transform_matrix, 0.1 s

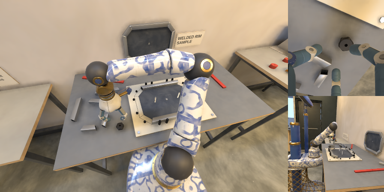R 311 202 92, 0 -1 -100, -99 15 0, 55, tips 0 -36 147, 31 18 146, -31 18 147. Base. Camera 15 133 562, 62 -15 -77, -24 -97 0
matrix: -0.149 -0.989 0.001 0.311 -0.989 0.149 -0.007 0.202 0.007 -0.003 -1.000 0.092; gripper: 0.055; thumb: 0.000 -0.036 0.147; index: 0.031 0.018 0.146; middle: -0.031 0.018 0.147
base: 0.000 0.000 0.000

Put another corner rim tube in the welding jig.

matrix: -0.149 -0.989 0.002 0.311 -0.989 0.149 -0.008 0.202 0.007 -0.003 -1.000 0.092; gripper: 0.056; thumb: 0.000 -0.035 0.147
base: -0.001 0.044 0.000
